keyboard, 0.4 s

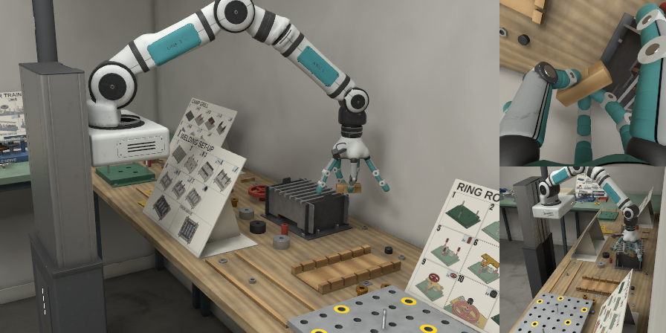R 289 487 1532, 0 100 0, -3 0 100, 17, tips 0 -17 145, 89 -29 145, 7 14 145, -7 14 144, -100 -33 140. Base. Camera 654, 0 27 96, 100 -1 0

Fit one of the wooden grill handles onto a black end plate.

> a35 r10 w7 q15 x15 middle 1 1 0 ring -1 0 0
